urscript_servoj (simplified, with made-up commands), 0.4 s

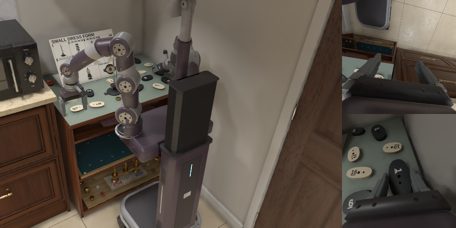R joints 25 39 30 75 -55 -21 -141, 635 -385 821, 76 -4 -65, -6 -100 -1, 57. L joints 45 0 -4 131 0 53 -45, 247 373 981, 0 0 -100, 0 100 0, 94. Torso joints 598. Base. Camera -995 806 1884, 63 -52 -58, -59 -80 7
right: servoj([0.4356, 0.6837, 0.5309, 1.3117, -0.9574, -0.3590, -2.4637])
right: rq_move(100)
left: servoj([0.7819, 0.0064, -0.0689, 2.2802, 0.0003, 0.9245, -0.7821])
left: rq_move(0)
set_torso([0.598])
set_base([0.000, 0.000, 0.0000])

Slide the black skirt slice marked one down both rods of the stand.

right: servoj([0.4358, 0.6786, 0.5160, 1.3240, -0.9783, -0.3532, -2.4419])
right: rq_move(128)
set_base([0.000, 0.000, 0.0001])
